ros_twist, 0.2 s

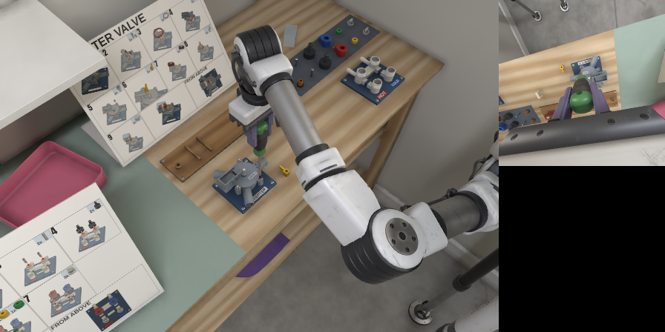R 662 235 223, -4 0 -100, 3 100 0, 31. Base. Camera 299 631 931, 38 -39 -84, -71 -70 0

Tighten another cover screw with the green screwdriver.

twist: {linear: {x: -0.007, y: 0.005, z: 0.007}, angular: {x: -0.02, y: -0.02, z: 1.94}}
gripper: {position: 0.022}
cmd_vel: {linear: {x: 0.000, y: 0.000}, angular: {z: 0.00}}
